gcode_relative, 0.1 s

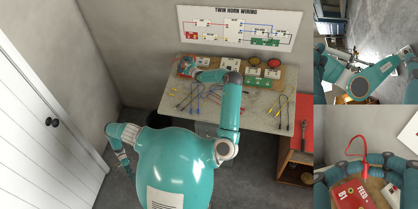R 676 139 966, 67 69 -29, 73 -54 41, 4, tips 0 -12 129, 12 9 130, -12 10 130. L 24 370 455, -68 -63 -38, 24 29 -93, 126, tips 0 75 145, 12 -74 147, -12 -74 147. Base. Camera -509 -291 2340, 50 29 -82, 29 -94 -16

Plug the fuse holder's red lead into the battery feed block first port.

T1 G91 G1 X-0.5 Y-0.1 Z-5.7 A3.4 B3.9 C-1.2 S0.0
